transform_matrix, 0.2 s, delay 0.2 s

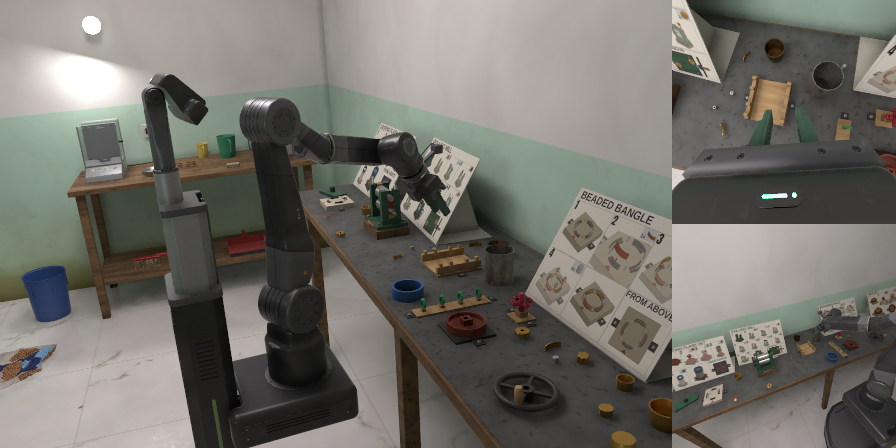R 518 112 201, 55 10 -83, 20 -98 2, 32. Base. Camera -198 -1251 688, 28 91 -32, 94 -32 -8
matrix: 0.808 0.202 0.554 0.518 0.179 -0.979 0.097 0.112 0.562 0.020 -0.827 0.201; gripper: 0.032
base: 0.000 0.000 0.000

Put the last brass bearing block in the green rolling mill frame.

matrix: 0.742 0.228 0.630 0.531 0.293 -0.956 0.001 0.007 0.602 0.184 -0.777 0.183
